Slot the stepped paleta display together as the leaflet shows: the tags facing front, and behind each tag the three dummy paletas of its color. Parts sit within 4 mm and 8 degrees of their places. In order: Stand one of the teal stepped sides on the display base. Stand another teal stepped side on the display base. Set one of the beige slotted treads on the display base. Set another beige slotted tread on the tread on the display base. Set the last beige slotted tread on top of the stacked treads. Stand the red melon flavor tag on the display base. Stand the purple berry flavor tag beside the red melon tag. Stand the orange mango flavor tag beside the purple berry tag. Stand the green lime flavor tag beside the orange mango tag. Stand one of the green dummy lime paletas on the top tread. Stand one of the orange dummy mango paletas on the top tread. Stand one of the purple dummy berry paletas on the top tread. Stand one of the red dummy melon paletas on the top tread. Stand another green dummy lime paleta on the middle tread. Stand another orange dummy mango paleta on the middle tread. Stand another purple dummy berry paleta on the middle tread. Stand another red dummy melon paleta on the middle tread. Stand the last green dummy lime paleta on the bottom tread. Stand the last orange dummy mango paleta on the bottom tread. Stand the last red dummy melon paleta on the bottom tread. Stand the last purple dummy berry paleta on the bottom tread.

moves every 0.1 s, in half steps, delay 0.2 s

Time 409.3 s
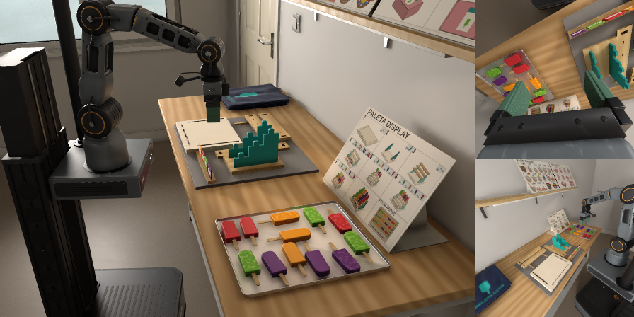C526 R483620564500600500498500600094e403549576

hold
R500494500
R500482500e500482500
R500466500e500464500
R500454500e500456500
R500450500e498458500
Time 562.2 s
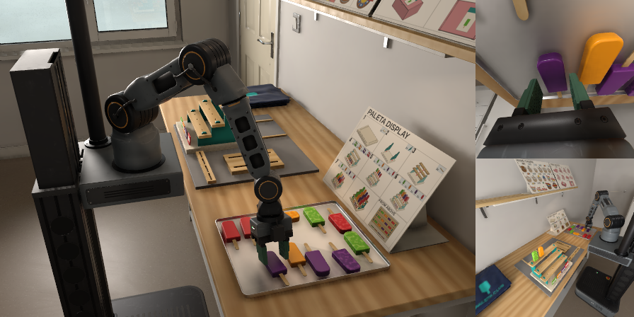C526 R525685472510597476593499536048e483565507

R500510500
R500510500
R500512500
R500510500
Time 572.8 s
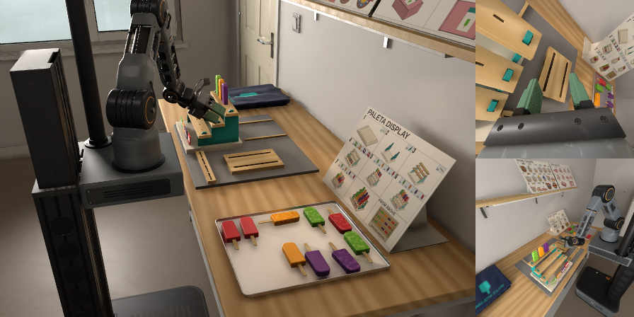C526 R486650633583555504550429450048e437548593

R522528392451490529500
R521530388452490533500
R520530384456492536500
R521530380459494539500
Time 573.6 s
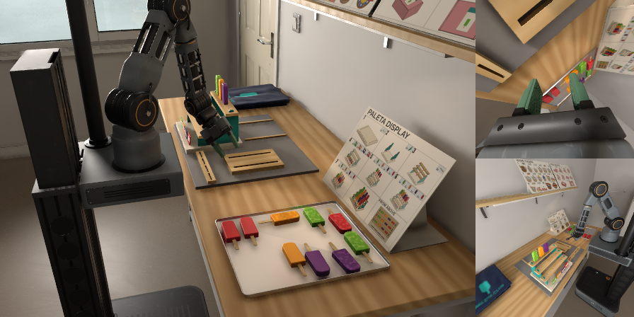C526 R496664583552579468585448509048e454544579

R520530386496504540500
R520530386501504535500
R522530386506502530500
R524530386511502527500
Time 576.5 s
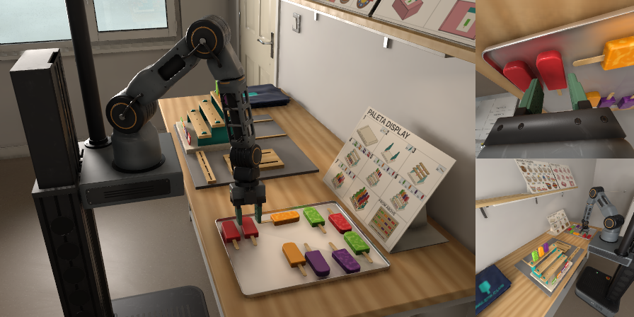C526 R510684513505597475598500520044e484555530

R500512500
R500510500
R500510500
R500512500
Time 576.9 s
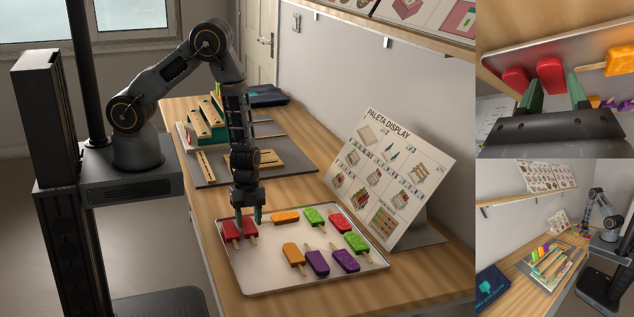C526 R510687514506597475598500521044e486557530

R500512498
R500508498
R500502500
hold
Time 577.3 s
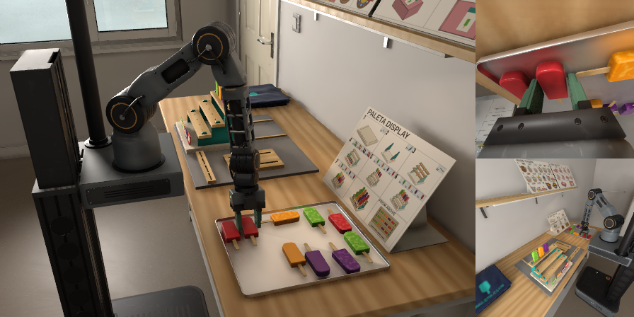C526 R510689514506597475598500521044e487559530

hold
R500500500500500500460
R500500500500500500460
R500500500500500500460
hold
R500500500500500500460
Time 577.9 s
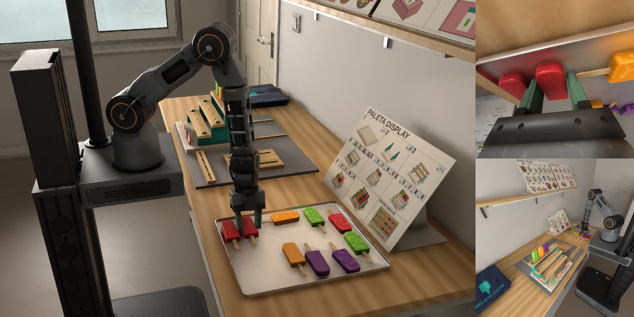C526 R510690514506597475598500521044e488560530

R500500500500500500490
R500500500500500500490
R500500500500500500490
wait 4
R500482500
R500466502
R498468510498502500500
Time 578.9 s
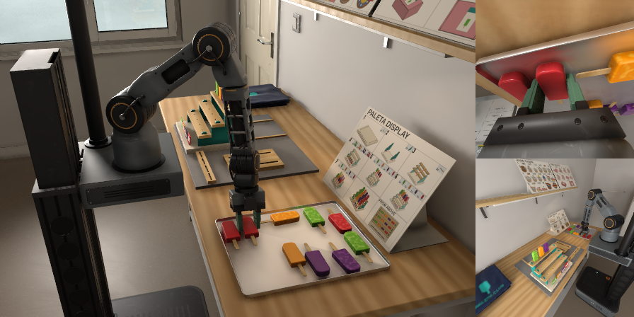C526 R510690514506597475598500521039e488560530

R496476522496504499500
R495476542495504497500
R491470562491506492500
R487462581490508488500
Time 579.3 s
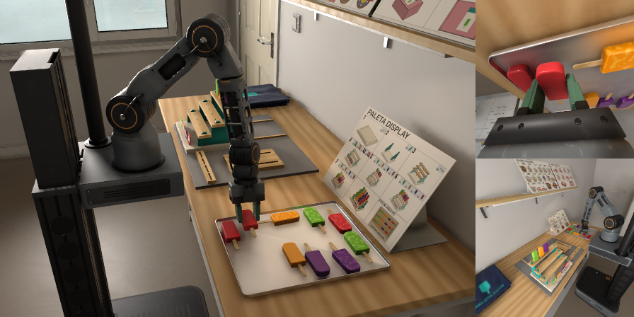C526 R509683516506596474598500520039e484554533

R486456597490508481500
R486454605491506476500
R488452608494506470500
R487450612499506465500
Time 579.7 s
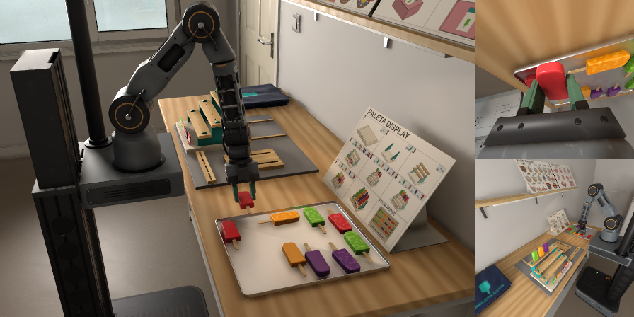C526 R507675534513593467599491515039e477548548

R489452610504504462500
R490452614511504457500
R490452616517504457500
R488450616525506456500
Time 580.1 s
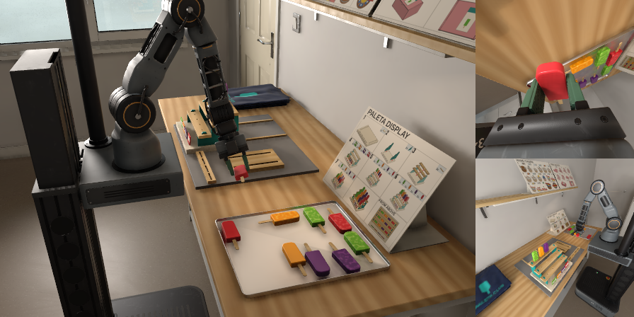C526 R504664558535587464594467511039e463541563

R491450614533508458500
R490450616541510460500
R489452614545510462500
R489454610548512467500
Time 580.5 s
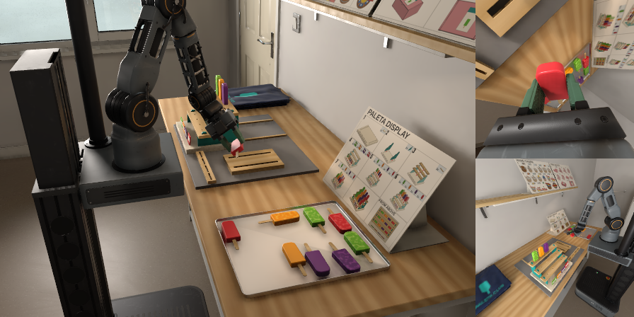C526 R501653584560577477578438497039e450538570

R490454608551512472500
R489456602552512474500
R487458600554514476500
R488460596553512480500
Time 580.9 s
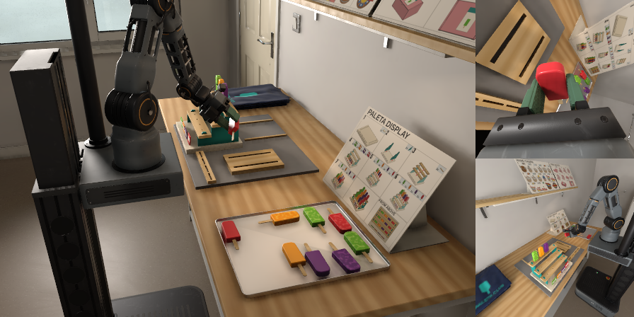C526 R498643608576564496559427466039e442537574

R489460594555512483500
R487460591556512485500
R488462587557512489500
R488462585557510491500
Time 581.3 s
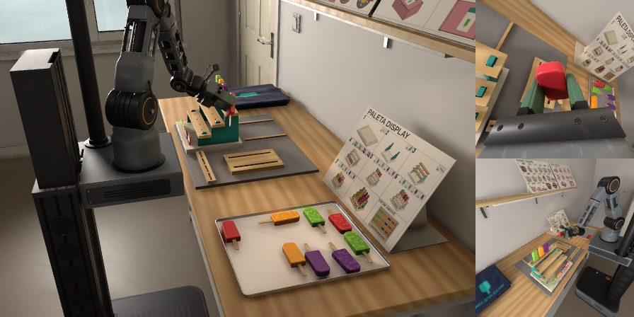C526 R495633630586550511543441432039e438539579

R489466582555508491500
R490472576553508493500
R492482570548508496500
R496496556535506497500
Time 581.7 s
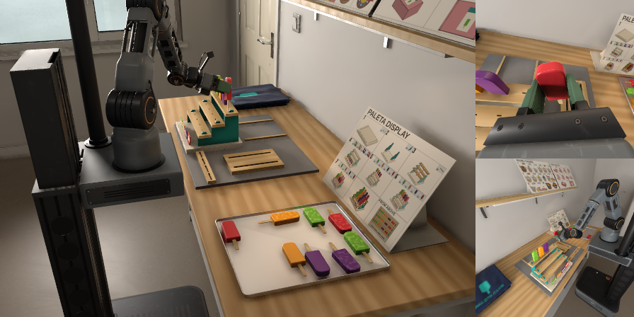C526 R492625649590536523533473410039e436542585

R501510543525506497500
R506522528515504497500
R507526516506502499500
R505516505
